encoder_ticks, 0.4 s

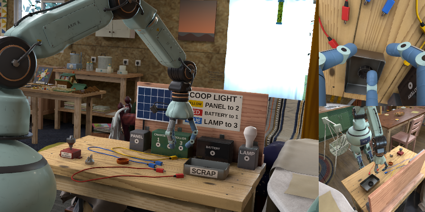R joints 17 50 74 2 49 -10, 571 -188 93, 0 -1 -100, 99 -15 0, 49, tips 0 -33 147, 28 16 146, -28 16 146. Torso joints 291. Base. Camera -693 -761 431, 88 45 -15, 47 -88 6
2246,2619,2892,2069,2604,1936,49,0,-33,147,28,16,146,-28,16,146,291,0,0,2048

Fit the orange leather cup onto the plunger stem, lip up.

2150,2553,3028,2058,2533,2233,49,0,-33,146,28,16,147,-28,16,146,291,0,0,2048
